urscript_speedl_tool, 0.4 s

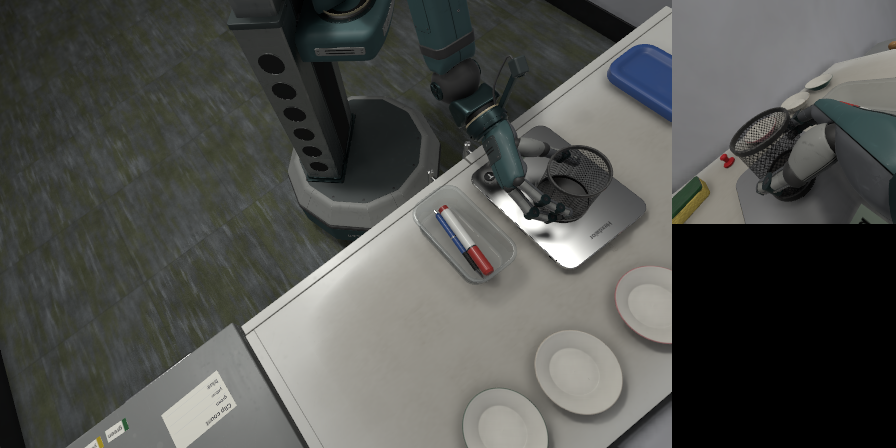R 228 603 295, 87 35 -34, -37 1 -93, 74, tips 14 0 125, 21 90 127, 4 90 126. Camera 671, -18 90 39, 98 20 0

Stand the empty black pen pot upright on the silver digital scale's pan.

speedl(in_tool([0.000, 0.000, -0.080, -0.08, 0.00, 0.03]), a=5)
rq_move(0)
set_thumb([0.002, -0.032, -0.007])
set_index([0.000, 0.032, -0.006])
set_middle([0.000, 0.042, -0.002])
